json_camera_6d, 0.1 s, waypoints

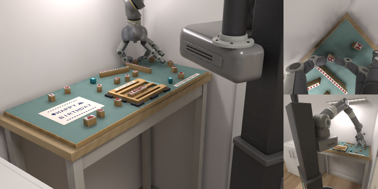R -29 -153 1613, 2 82 57, 100 -5 4, 21, tips 0 -24 158, 30 124 157, 0 21 160, -30 121 160. Base. Camera 1387, -1 -92 -39
{"arm": {"position": [-0.029, -0.153, 1.613], "rotation": [-0.065, -0.565, 0.822, 0.998, -0.052, 0.043], "gripper": 0.021, "thumb": [0.000, -0.024, 0.158], "index": [0.030, 0.124, 0.157], "middle": [0.000, 0.021, 0.160], "ring": [-0.030, 0.121, 0.160]}, "base": [0.000, 0.000, 0.000]}

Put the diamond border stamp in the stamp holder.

{"arm": {"position": [-0.029, -0.152, 1.613], "rotation": [-0.065, -0.565, 0.823, 0.998, -0.052, 0.043], "gripper": 0.023, "thumb": [0.000, -0.024, 0.158], "index": [0.030, 0.123, 0.158], "middle": [0.000, 0.020, 0.160], "ring": [-0.030, 0.125, 0.157]}, "base": [0.000, 0.000, 0.000]}
